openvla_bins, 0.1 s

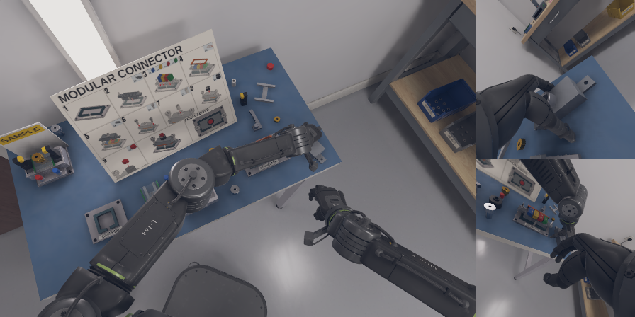R 197 121 748, -4 35 94, -4 -94 35, 30, tips 13 18 104, 20 61 105, 5 60 105, -8 34 56, -18 33 51. L 216 -44 934, -6 28 96, -74 63 -23, 81, tips 13 8 104, 20 -86 105, 5 -86 105, -8 -34 55, -18 -33 49. Base. Camera 1711, 4 -35 -94

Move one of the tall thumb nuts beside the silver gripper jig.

128 128 128 128 128 128 95 128 128 128 128 128 128 128 128 128 128 128 128 128 128 128 128 125 121 128 128 128 255 128 128 128 128 128 128 128 128 128 128 128 128 128 128 128 128 128 128
